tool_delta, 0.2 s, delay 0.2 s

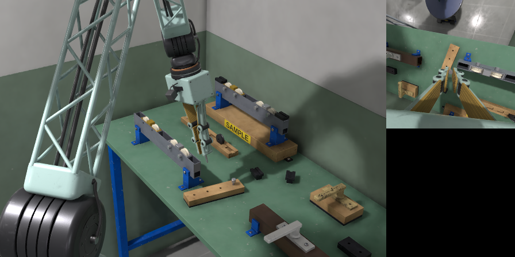R 31 827 1313, 21 97 -12, -58 23 78, 12. Base. Camera 991, 0 50 86, 100 0 0

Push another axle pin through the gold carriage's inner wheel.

R530559472528478486488 B500500500
